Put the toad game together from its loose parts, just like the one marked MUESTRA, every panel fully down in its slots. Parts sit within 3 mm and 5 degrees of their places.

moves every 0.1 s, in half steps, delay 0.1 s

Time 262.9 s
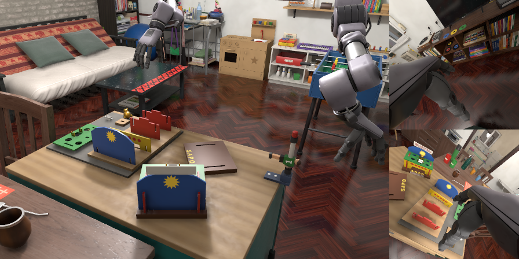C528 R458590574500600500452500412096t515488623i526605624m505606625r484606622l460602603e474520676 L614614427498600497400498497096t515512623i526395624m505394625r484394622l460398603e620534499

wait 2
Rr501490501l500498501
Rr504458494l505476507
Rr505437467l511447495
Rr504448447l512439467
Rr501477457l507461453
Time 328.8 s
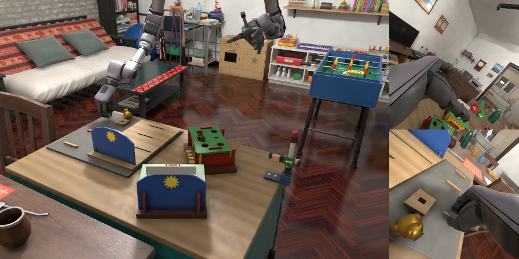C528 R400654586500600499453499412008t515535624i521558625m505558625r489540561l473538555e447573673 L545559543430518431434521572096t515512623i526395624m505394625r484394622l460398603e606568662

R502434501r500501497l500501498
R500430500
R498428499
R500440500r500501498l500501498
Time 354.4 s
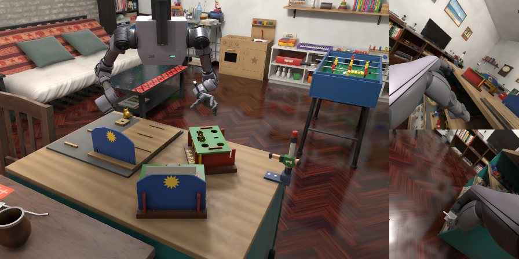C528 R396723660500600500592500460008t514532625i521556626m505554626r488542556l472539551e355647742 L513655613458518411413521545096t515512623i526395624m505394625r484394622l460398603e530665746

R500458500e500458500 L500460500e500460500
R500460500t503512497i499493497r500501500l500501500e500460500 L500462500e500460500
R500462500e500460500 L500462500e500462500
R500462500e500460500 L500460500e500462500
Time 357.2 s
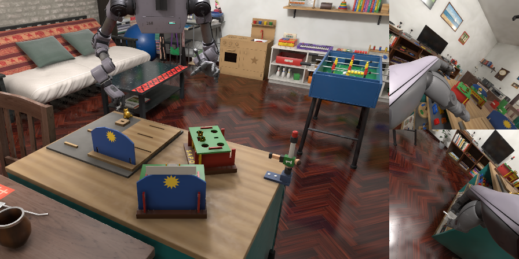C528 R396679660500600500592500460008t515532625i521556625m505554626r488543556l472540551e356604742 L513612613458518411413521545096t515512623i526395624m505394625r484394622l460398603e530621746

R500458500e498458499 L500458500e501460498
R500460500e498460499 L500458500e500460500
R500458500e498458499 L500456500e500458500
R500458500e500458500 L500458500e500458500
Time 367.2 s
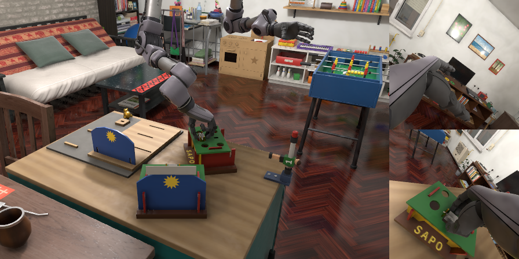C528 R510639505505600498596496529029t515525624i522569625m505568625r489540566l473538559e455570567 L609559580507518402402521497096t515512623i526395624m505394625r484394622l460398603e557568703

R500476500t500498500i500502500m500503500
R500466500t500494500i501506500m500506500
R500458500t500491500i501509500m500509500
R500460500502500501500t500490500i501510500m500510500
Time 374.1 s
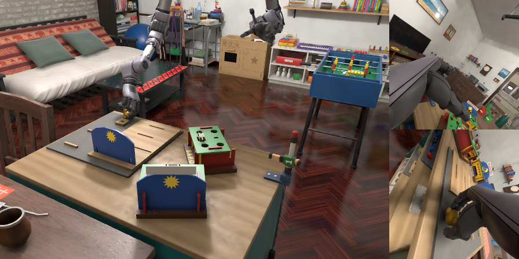C528 R423658591462589474557500418053t515513624i524581625m505581625r489540566l473538559e455574686 L564559575436518425428521566096t515512623i526395624m505394625r484394622l460398603e613568699

Rt500506500i500495500m500495500
Rt500509500i499492500m500492500
Rt500511500i499490500m500490500
Rt500510500i499489500m500489500
Rt500501500i500499500m500500499
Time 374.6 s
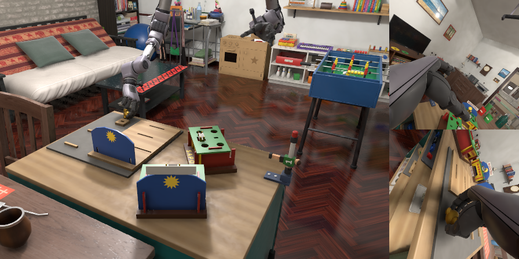C528 R423658591462589474557500418036t515521625i523572626m505572625r489540566l473538559e455574686 L564559575436518425428521566096t515512623i526395624m505394625r484394622l460398603e613568699

Rt501508498i500497499m500498499r500500498l500500498
Rt501517496i500494498m500496498r500500497
Rt501519495i499492498m500493498l500500497
R501492498t501519495i499489497m500490497r500500497
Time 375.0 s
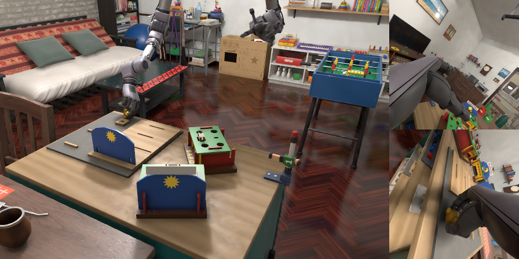C528 R423658591462589474557500418035t515523624i523572625m505572625r489540564l473538558e455574686 L564559575436518425428521566096t515512623i526395624m505394625r484394622l460398603e613568699

R501484498r500500497l500500498
R498472499t502518496l500500498
R497462498i499489498r500500497l500500498
R493448488
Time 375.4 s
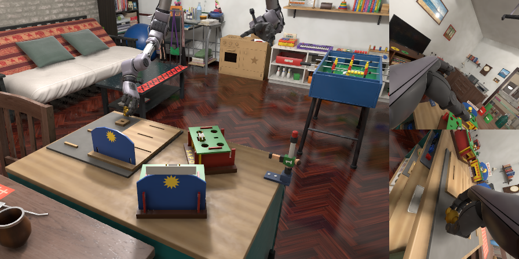C528 R423652591462589474557500418034t515523624i523571625m505571625r489540560l473538555e454574689 L564559575436518425428521566096t515512623i526395624m505394625r484394622l460398603e614568699

R489434478t502519495r500501497l500501498
R481426468
R477422463
R477428463r500501498l500501498
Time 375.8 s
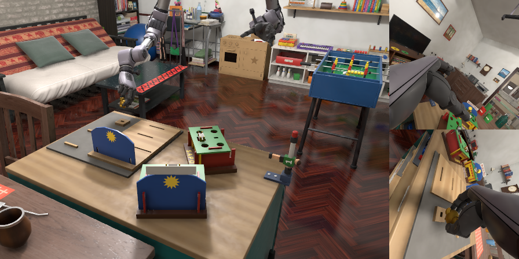C528 R419637585462589474557500418034t515523624i523571625m505571625r488541557l473538553e449572689 L564559575436518425428521566096t515512623i526395624m505394625r484394622l460398603e614568699

R482438466
R485450473
R487462479
R492478487
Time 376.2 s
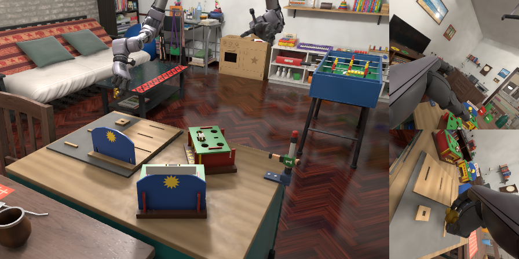C528 R416627579462589474557500418034t515523624i523571625m505571625r488542556l472539551e446571686 L564559575436518425428521566096t515512623i526395624m505394625r484394622l460398603e614568699

hold
hold
hold
B501500501
B505502508
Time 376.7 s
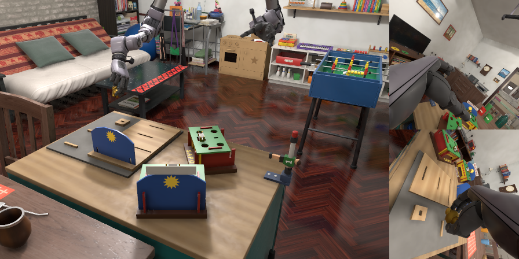C528 R415625578462589474557500418034t515523624i523571625m505571625r488542556l472539551e445571685 L564559575436518425428521566096t515512623i526395624m505394625r484394622l460398603e613568699

B513505521
B522509535
B530513547
B536517558
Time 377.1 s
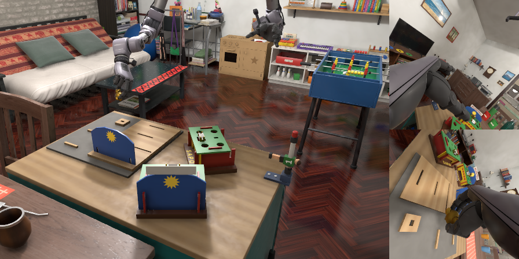C528 R423625566464589471562500421034t515523624i523571625m505571625r488542556l472539551e446571674 L572559571441518421424521562096t515512623i526395624m505394625r484394622l460398603e614568698

B541520567
B543521571
B544521572
B542519568
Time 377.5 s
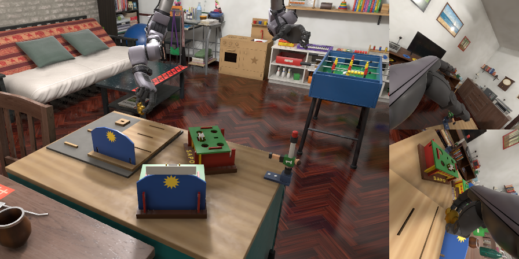C528 R461625523471589464578500437034t515523624i523571625m505571625r488542556l472539551e462571629 L605559562460518410412521543096t515512623i526395624m505394625r484394622l460398603e618568695

B539517563
B534516556
B528513546
Rt503520495r500501500l500501500 B520508531
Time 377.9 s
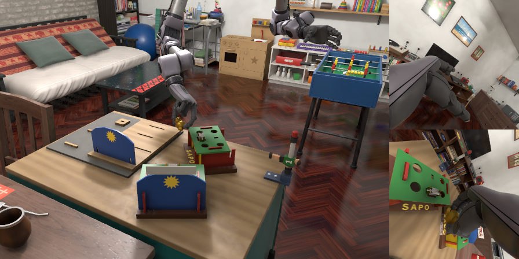C528 R499625495478589459588500453034t515523624i523571625m505571625r488542556l472539551e478571601 L633559560477518404406521526096t515512623i526395624m505394625r484394622l460398603e621568693

B511504518
hold
hold
hold
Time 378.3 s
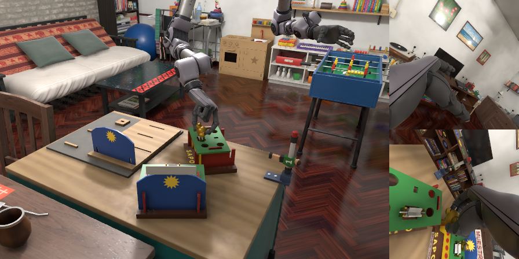C528 R509625490480589458590500457034t516523624i523571625m505571625r488543556l472540551e481571597 L640559560482518403405521522096t515512623i526395624m505394625r484394622l460398603e621568693

hold
hold
hold
R508500510500494500500
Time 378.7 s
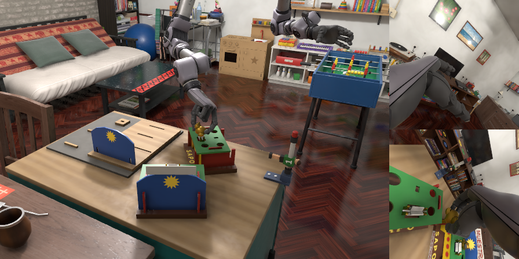C528 R509625490480589458590500457034t516523624i523571625m505571625r488543556l472540551e481571597 L639559560482518403405521522096t515512623i526395624m505394625r484394622l460398603e621568693

R515502520500488500500
R520504528500480500500
R523504530503474499500
R523504530503470499500
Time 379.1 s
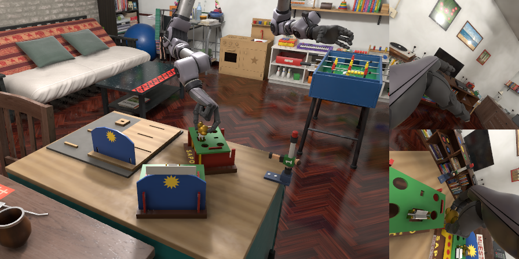C528 R512626494484589457594500465034t516523624i523571625m505571625r488543556l472540551e480571599 L639559560482518403405521522096t515512623i526395624m505394625r484394622l460398603e621568693

R523504530501468498500
R522508532503468499500
R523508530503468499500
R524510529501468498500
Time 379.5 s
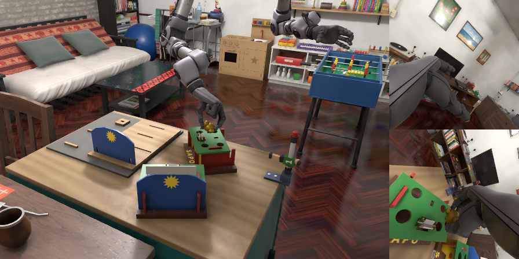C528 R518627502496590456600500491034t516523624i523571625m505571625r488543556l472540551e478570600 L639559560482518403405521522096t515512623i526395624m505394625r484394622l460398603e621568693

R521512529503470499500
R519516525503474499500
R516520518501480498500
R509524511503490499500
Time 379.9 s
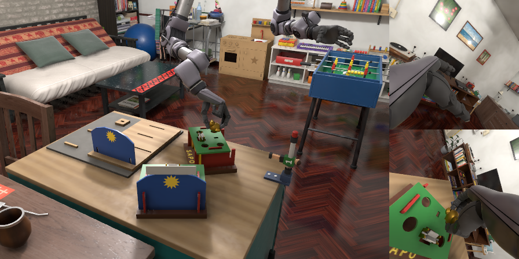C528 R523631508506590456599500512034t516523624i523571625m505571625r488543556l472540551e479571600 L639559560482518403405521522096t515512623i526395624m505394625r484394622l460398603e621568693

R503524507502496501500
R499516502
R500504500t501519495m500491498
hold
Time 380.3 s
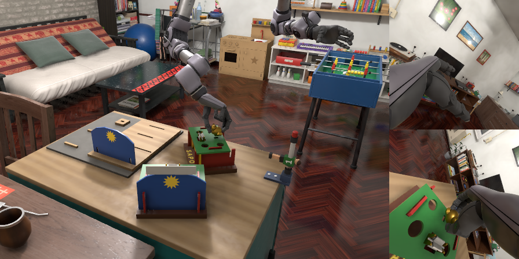C528 R524635509507590457599500516034t516523624i523571625m505571625r488543556l472540551e481571599 L639559560482518403405521522096t515512623i526395624m505394625r484394622l460398603e621568693

hold
hold
hold
R498498499
R497498501
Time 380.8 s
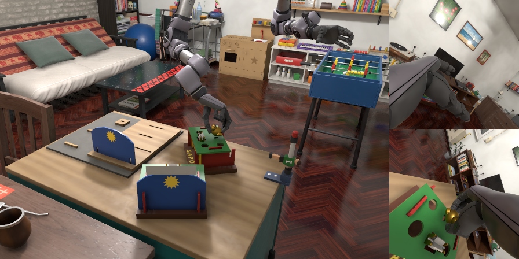C528 R524635509507590457599500516034t515523624i523571625m505571625r488543556l472540551e481571599 L639559560482518403405521522096t515512623i526395624m505394625r484394622l460398603e621568693

hold
hold
hold
R501502498498500499500
R499506497
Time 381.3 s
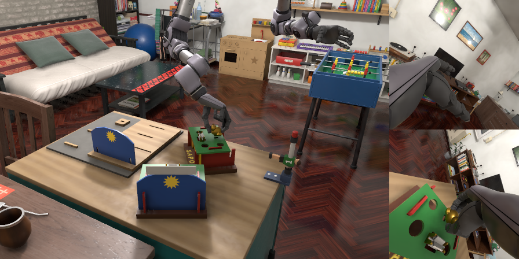C528 R523635509507590457599500515034t515523624i523571625m505571625r488543556l472540551e481571599 L639559560482518403405521522096t515512623i526395624m505394625r484394622l460398603e621568693

R499508497497500501500
R501508498
R502508501
R500508500
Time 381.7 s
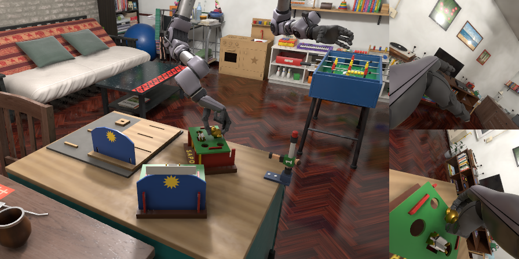C528 R524637509507589456599500515034t515523624i523571625m505571625r488543556l472540551e482571599 L639559560482518403405521522096t515512623i526395624m505394625r484394622l460398603e621568693

R498506499
hold
hold
R500504500
R500510500t501515497i500492499m500493498
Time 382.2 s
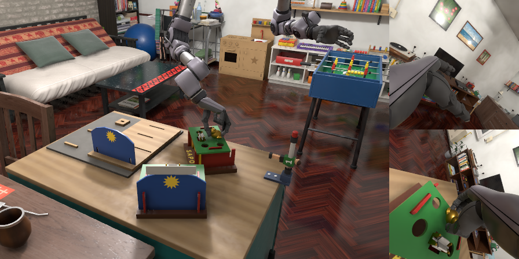C528 R523638508507589456599500515034t515523624i523571625m505571625r488543556l472540551e482571599 L639559560482518403405521522096t515512623i526395624m505394625r484394622l460398603e621568693

Rt500505499i500497499m500498499
R499506502501500503500t500499500i500501500m500501500
hold
Ri500502500m500501500
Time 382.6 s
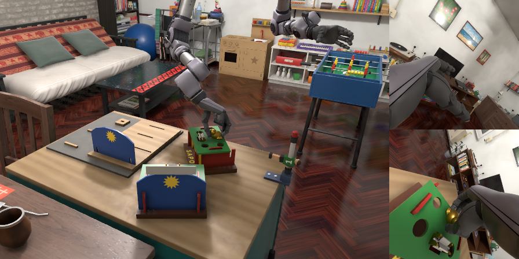C528 R524639508507589456599501516036t515520624i523571625m505572625r488543556l472540551e483571599 L639559560482518403405521522096t515512623i526395624m505394625r484394622l460398603e621568693

R498506503t500500499m500501500
Rt500498500i500505501m500503500
Rt500494500i501509501m500507500r500499503l500499502
Rt500491500i501513501m500508500r500499505l500499504
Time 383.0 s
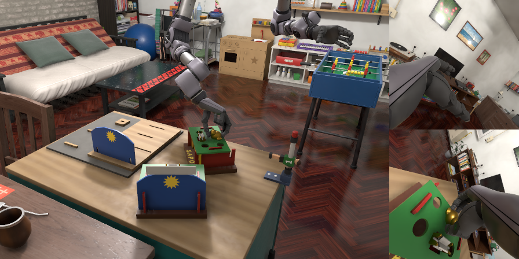C528 R523639508506589456599501516039t515519624i523572625m505573625r488543556l472540551e483571599 L639559560482518403405521522096t515512623i526395624m505394625r484394622l460398603e621568693

Rt500493500i501514500r500499505l500499504
Rt500497500i501513500r500499506l500499505
Ri501511500r500499505l500499504
Ri500499500r500499504l500499504
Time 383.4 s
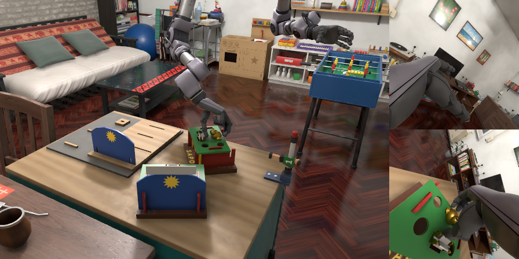C528 R523640508506589456599501516058t515512624i524586625m505581625r489541563l473539557e483572599 L639559560482518403405521522096t515512623i526395624m505394625r484394622l460398603e621568693

Ri499494500r500499502
hold
hold
hold
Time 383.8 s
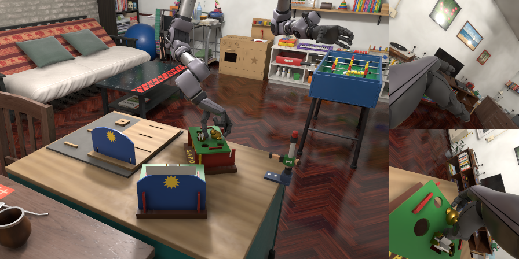C528 R523640508506589456599501516055t515512624i524582625m505581625r489540566l473538559e483572599 L639559560482518403405521522096t515512623i526395624m505394625r484394622l460398603e621568693

hold
R499482504i500498500
R497464508t500502500i500499500m500498500
R489450509500504500500t500505500m500495500
R479444505500510500500t500508500i500501500m500491500
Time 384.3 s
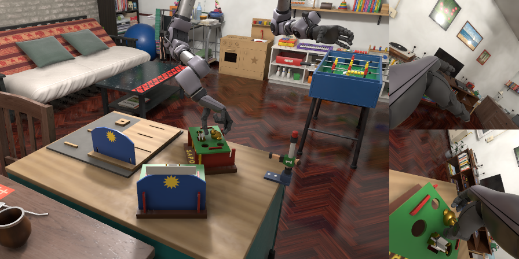C528 R523634510506589456599501515053t515513624i524581625m505581625r489540566l473538560e479571602 L639559560482518403405521522096t515512623i526395624m505394625r484394622l460398603e621568693

R466454501500522500500t500510500m500489500
R450468495500532500500t500511500m500489500
R446480494498534499500t500510500
R445486492497536501500t500508500m500495500
